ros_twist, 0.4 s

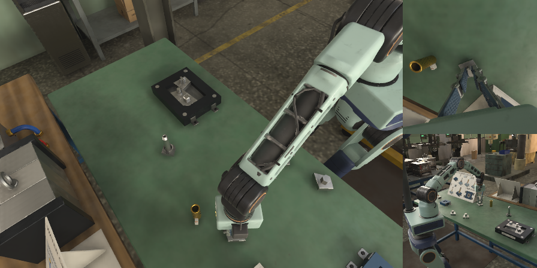R 618 252 42, 0 0 -100, -95 32 0, 17. Base. Camera 721 389 736, -16 -55 -82, -93 35 -6

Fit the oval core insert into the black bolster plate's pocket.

twist: {linear: {x: -0.001, y: -0.021, z: 0.175}, angular: {x: 0.00, y: 0.00, z: 0.11}}
gripper: {position: 0.009}
cmd_vel: {linear: {x: 0.000, y: 0.000}, angular: {z: 0.000}}
